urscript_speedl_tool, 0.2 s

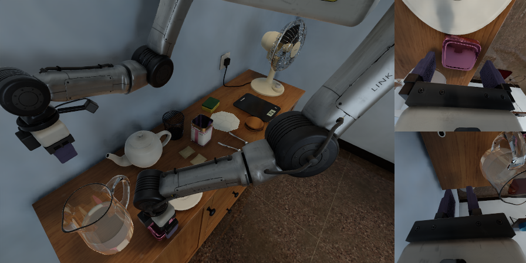R -318 370 289, 0 100 0, 79 0 -61, 27. L -91 571 205, 0 100 0, 76 0 -65, 94. Base. Camera 1418, 3 70 71, 100 -4 0

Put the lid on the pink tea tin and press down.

speedl(in_tool([0.000, 0.000, 0.000, 0.00, 0.00, 0.00]), a=5) # right
rq_move(182) # right
speedl(in_tool([0.005, 0.000, 0.097, 0.00, 0.00, 0.09]), a=5) # left
rq_move(0) # left
set_base([0.000, 0.000, 0.00])
